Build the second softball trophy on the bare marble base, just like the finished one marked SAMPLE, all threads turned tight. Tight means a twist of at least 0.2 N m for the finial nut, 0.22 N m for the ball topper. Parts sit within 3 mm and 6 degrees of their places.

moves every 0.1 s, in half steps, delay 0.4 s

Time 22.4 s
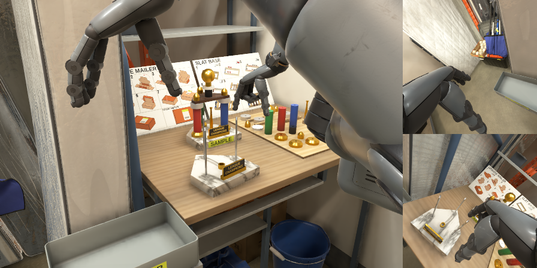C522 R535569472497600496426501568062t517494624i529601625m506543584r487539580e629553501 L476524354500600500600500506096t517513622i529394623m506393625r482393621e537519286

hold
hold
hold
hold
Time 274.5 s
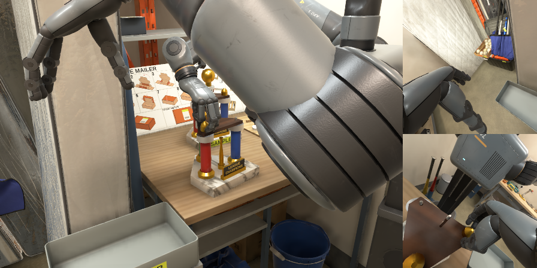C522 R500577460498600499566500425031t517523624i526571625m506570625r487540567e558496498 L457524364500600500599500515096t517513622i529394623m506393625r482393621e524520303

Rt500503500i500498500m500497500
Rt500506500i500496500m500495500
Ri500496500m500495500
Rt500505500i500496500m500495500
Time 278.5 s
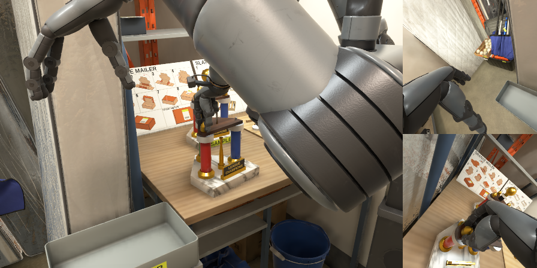C522 R500577459499600499472501596017t518529624i525564624m506561624r486543557e569468463 L458524364500600500599500515096t517513622i529394623m506393625r482393621e524520303

Rt502513496
Rt501508498i500496499m500497499
R497500500500496500500t500501500i500499500m500499500
R496500501500492500500t500499500i500501500m500501500
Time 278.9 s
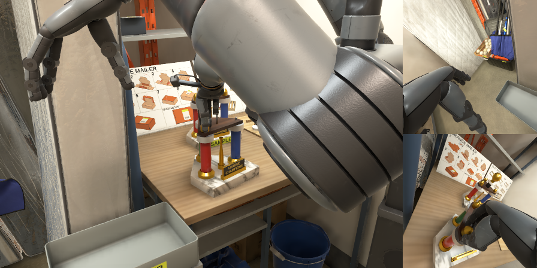C522 R500577459500600500498500600017t518530624i525565624m506561624r486543557e565471462 L457524364500600500599500515096t517513622i529394623m506393625r482393621e524520303

R497500500500486500500t500499500i500502500m500502500
R497500500500474500500t500498500i500502500m500502500
R497498500500460500500t500498500i500503500m500503500
R500498500500442500500t500495500i500505500m500507500r500499503e530496554
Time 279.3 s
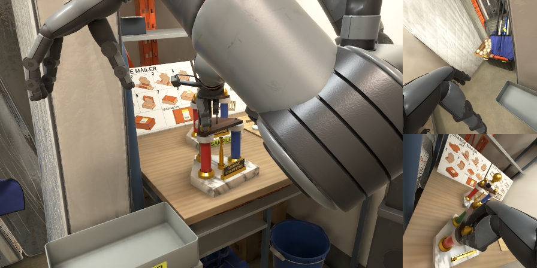C522 R500577459499600500496500600018t518529624i525565625m506562624r486543557e565471462 L457524364500600500599500515096t517513622i529394623m506393625r482393621e524520303

R501500501500420500500i500503500m500508500r500498506
R503502500499404501500t500497500m500506500r500497507e553502584
R504502499499398501500m500501500r500498506e558520610
R504500499500398500500r500499504
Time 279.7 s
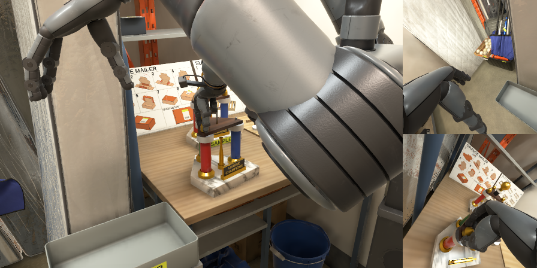C522 R499577459500600500478500597023t517526624i525567625m506565625r486543557e568469464 L457524364500600500599500515096t517513622i529394623m506393625r482393621e524520303

R501500501500396500500
R501500501500396500500t500501500
R501502501497398500500r500500501e540516537
R500502503497398500500
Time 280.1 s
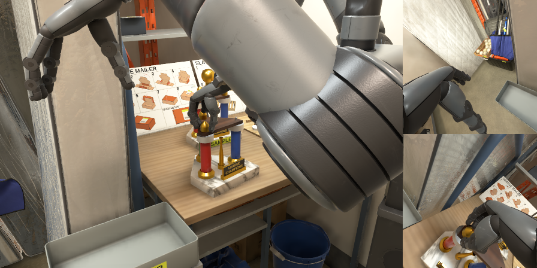C522 R499577459499600500416499555032t517522624i526570625m506571625r487540564e578471483 L457524364500600500599500515096t517513622i529394623m506393625r482393621e524520303

R497498503499396501500e480466445
R494496500500398503500e458480452
R496498501500398500500e448508488
R500500503499398499500e447538525
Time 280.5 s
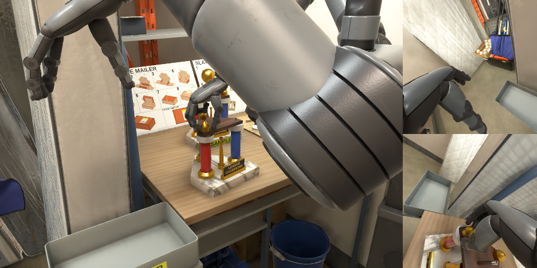C522 R500577459499600500400499491031t517523624i526570625m506571625r487540566e589477497 L457524365500600500599500515096t517513622i529394623m506393625r482393621e524520303

R501502507499398499500t499500500e447560549
R500502506501398499500e444576554
R499500501501396499500e439584548
R496500501501398499500e433574521
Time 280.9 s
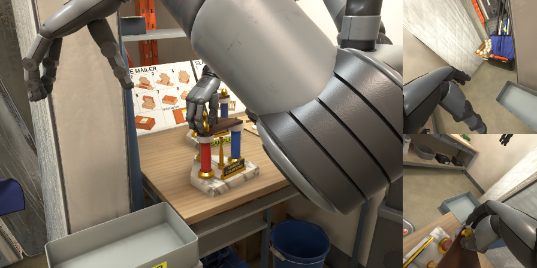C522 R499577459498600500436498423031t517523624i526570625m506571625r487540567e582474490 L457524364500600500599500515096t517513622i529394623m506393625r482393621e524520303

R496500501500398500500
R496498498499406499500
R497498497500424497500
R497500497501448499500
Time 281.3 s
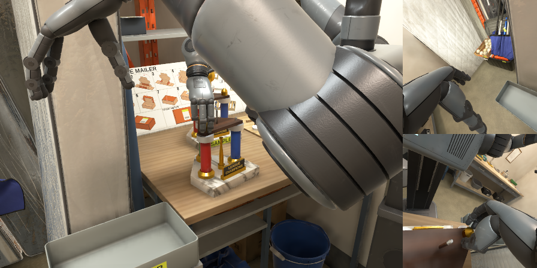C522 R500577460498600500517500401031t517523624i526570625m506571625r487540567e570488501 L457524364500600500599500515096t517513622i529394623m506393625r482393621e524520303

R499498499500474500500
hold
hold
R499500499500500500500
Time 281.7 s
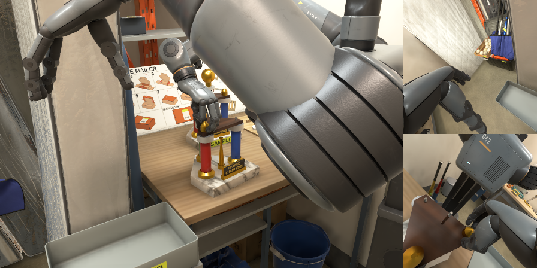C522 R500577460499600499572500430031t516523624i526570625m506571625r487540567e557497497 L457524364500600500599500515096t517513622i529394623m506393625r482393621e524520303

R499500499t500506500i500496500m500496500
Ri500495500m500495500
Rt500506500i500495500m500495500
Rt500505500i500495500m500495500
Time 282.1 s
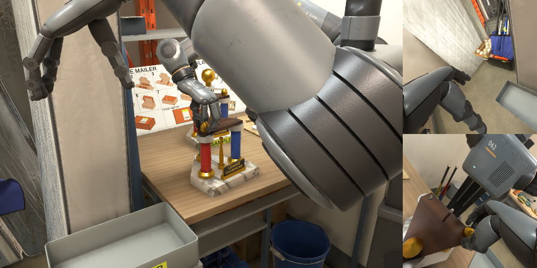C522 R500577460499600499576500435031t516523624i526570625m506571625r487540567e555497495 L457524364500600500599500515096t517513622i529394623m506393625r482393621e524520303

Rt500500499i500495500m500495500
Ri500500499m500495500
Rt501503499i500498499m500499499
Rt501510498i500496499m500499499r500500499
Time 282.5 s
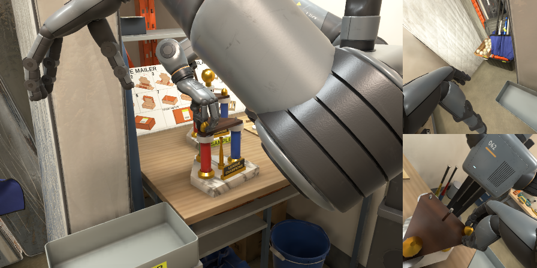C522 R500577460499600499576500435021t516528624i525566625m506566625r487540567e555497495 L457524364500600500599500515096t517513622i529394623m506393625r482393621e524520303

Rt501514497i499494499m500498498r500500497
Rt501512498m500496499
R501500499500508500500r500500497e504492499
R501500499500530500500r500500497
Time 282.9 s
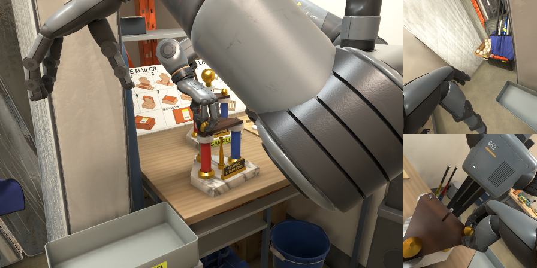C522 R500577460499600499576500435020t516527624i525565624m506562625r487540567e555498495 L457524364500600500599500515096t517513622i529394623m506393625r482393621e524520303

R503500500501556501500r500500497
R503500500500582500500
R503500500500600500500t502512497i499493498m500496498r500500497e569474537
R503500500499606501500t503513496
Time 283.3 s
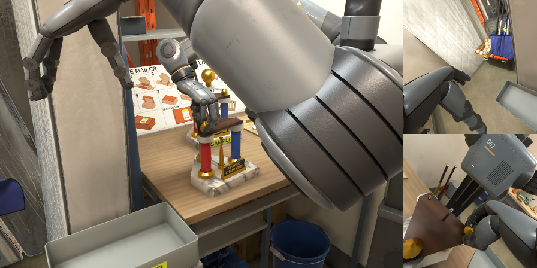C522 R500577460499600499575500434018t516530624i525565625m506562625r487540564e555497495 L457524364500600500599500515096t517513622i529394623m506393625r482393621e524520303

R501500499499606501500t503514496i499492498m500495498r500501497
R501500499500606500500e580478524
R503500497500606500500r500501499
R502500496499606501500r500501499
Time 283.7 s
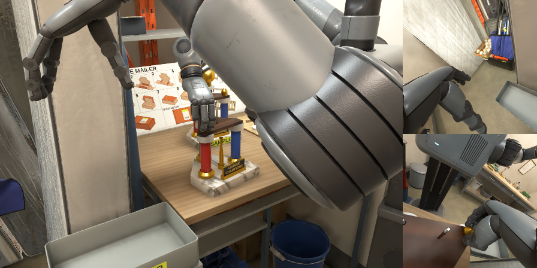C522 R500577460499600500518500402017t515530624i525564625m506562624r487540560e566493502 L457524364500600500599500515096t517513622i529394623m506393625r482393621e524520303

R502500496499604501500
R500498494500604500500
R499498493500606500500
R499500493503606500500
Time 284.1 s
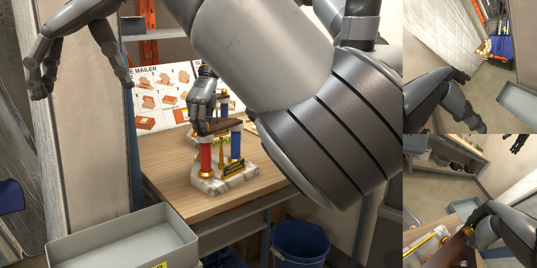C522 R500577460499600500442500418017t515530624i525564625m506562624r487541557e582487506 L457524365500600500599500515096t517513622i529394623m506393625r482393621e524520303

R499500496503596500500t505515496i499494498r500501500e476434345
R500500497503572500500
R500500497503552500500
R499498499501544501500
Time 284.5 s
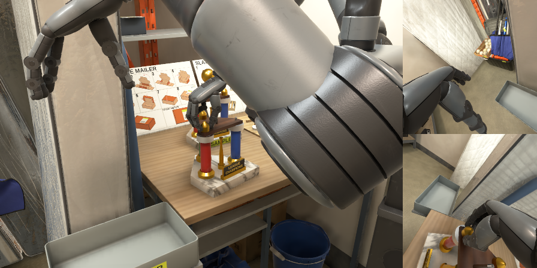C522 R500577460499600499401499483017t514529624i525563625m506561624r487542557e587473491 L457524365500600500599500515096t517513622i529394623m506393625r482393621e524520303

R497498497501542501500e489494417
R496498496501544499500e488500451
R496498498501550499500e484504468
R496500498500556500500e479508489
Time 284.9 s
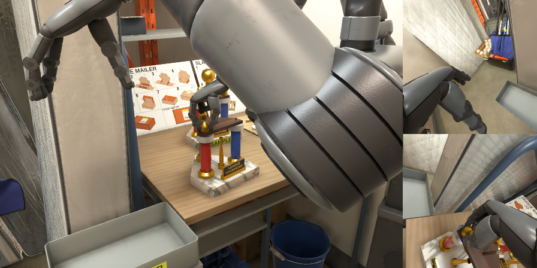C522 R500577459499600500406499533017t515529624i525564625m506562624r486543557e583463463 L457524364500600500599500515096t517513622i529394623m506393625r482393621e524520303

R496500496500560500500e468512521
R494500497500574500500e450524555
R494500497501592499500e429542574
R496500496500586497500e431546561
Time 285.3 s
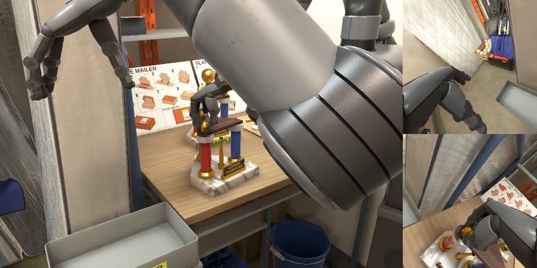C522 R499577459499600500420499560017t516529624i525564625m506561624r486543557e581462452 L458524364500600500599500515096t517513622i529394623m506393625r482393621e524520303

R497500497499568499500
R497500497500540500500
L501500499
R497500497500502500500
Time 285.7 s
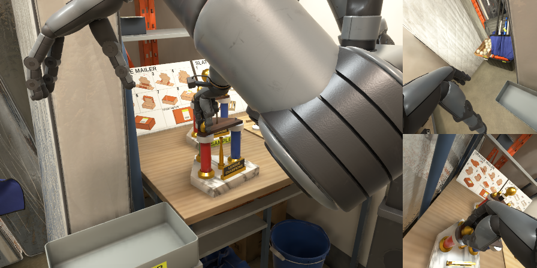C522 R500577459499600500465500594017t516530624i525564625m506561624r486543557e571468461 L458524364500600500599500515096t517513622i529394623m506393625r482393621e524520303

hold
Rt504512497m500496498
Rt502505499i500497499m500498499
R497498500500496500500t500499500i500501500m500501500
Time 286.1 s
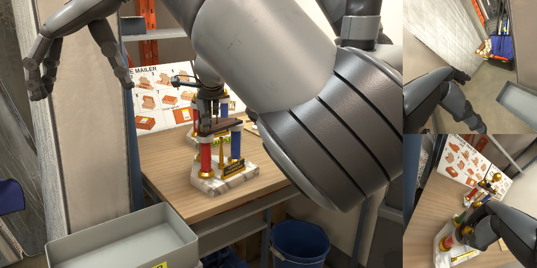C522 R500577459499600500497500600017t516530624i525564625m506562624r486543557e564472464 L457524364500600500599500515096t517513622i529394623m506393625r482393621e524520303

R496498501500488500500t500499500i500501500m500501500
R497500500500480500500t500498500i500502500m500502500
R497500500500468500500t500498500i500502500m500502500
R500500500500452500500t500496500i500504500m500505500
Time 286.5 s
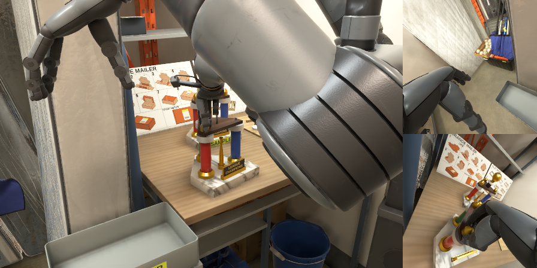C522 R500577459499600500497500600017t516530624i525565625m506562624r486543557e564472464 L457524364500600500599500515096t517513622i529394623m506393625r482393621e524520303

R501500501500430500500t500495500i500504500m500507500r500499505e541490547
R503498500500410500500t501497500e551500581
R503500500499400501500i500501500m500502500r500499505 L501498501
R503502500499398501500r500499505
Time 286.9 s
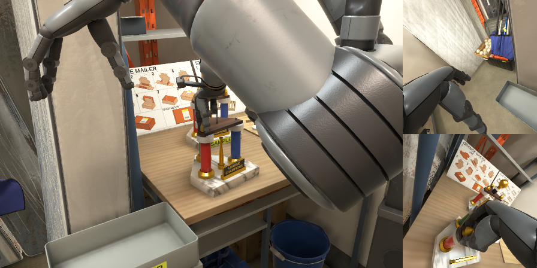C522 R499577459499600500478500597023t516527624i525567625m506565625r486543557e566471465 L457524364500600500599500515096t517513622i529394623m506393625r482393621e524520303

R503502500499398499500r500499505
R503500500500398500500e556530582
R501500501500396500500
R501502501500396500500
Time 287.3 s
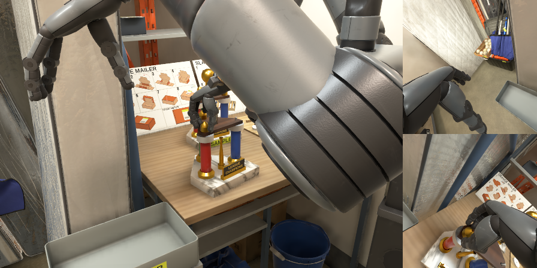C522 R499577459499600500422499562031t517523624i526571625m506571625r487541562e576470480 L457524364500600500599500515096t517513622i529394623m506393625r482393621e524520303

R500500503499396501500
R497498503499398501500e472478455
R496498501500398500500e450494467
R499500501499398499500e445520499
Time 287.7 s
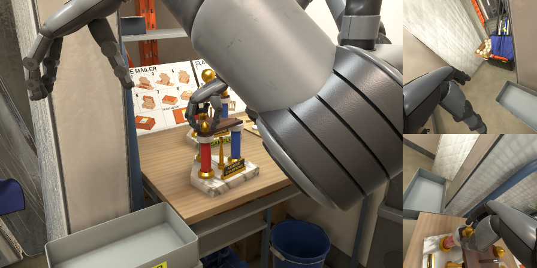C522 R500577459499600501400499500031t517523624i526571625m506570625r487540566e588475495 L457524364500600500599500515096t517513622i529394623m506393625r482393621e524520303

R498502504499398499500e445548535
R500502506499396499500e444568552
R500500506501396499500e440580553
R497500503501398499500e436582537
